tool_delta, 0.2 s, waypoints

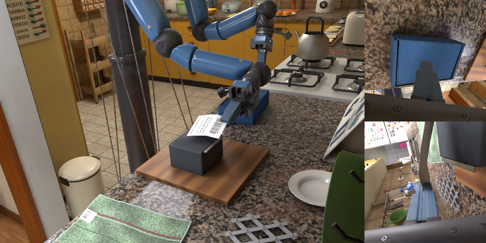R 89 385 796, -54 28 -79, 15 96 23, 0. L 271 385 1223, -17 91 -37, -45 -40 -79, 0. Base. Camera 542, -3 43 90, 100 8 0

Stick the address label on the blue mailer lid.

R501498494500488503501 L500500500 B500500500
